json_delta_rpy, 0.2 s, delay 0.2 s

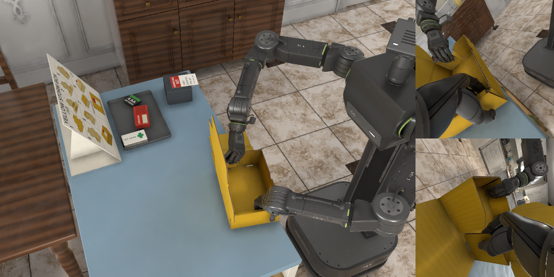R 577 -122 869, 43 0 -90, 9 99 4, 0, tips 10 34 104, 17 44 105, 4 43 105, -10 42 102, -26 42 93. L 550 130 855, 2 17 -98, 11 98 18, 42, tips 13 -20 104, 17 -73 106, 3 -75 106, -11 -74 102, -22 -73 92. Base. Camera 1000 731 2046, -24 -62 -74, -93 37 -1

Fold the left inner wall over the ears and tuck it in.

{"left": {"position": {"x": 3.9, "y": 2.9, "z": 1.1}, "rotation": {"roll": -4.8, "pitch": 0.7, "yaw": -0.5}, "grip": 0.43, "thumb": {"thumb_x": 0.0, "thumb_y": -1.0, "thumb_z": -0.2}, "middle": {"middle_x": 0.0, "middle_y": 1.0, "middle_z": 0.0}}}
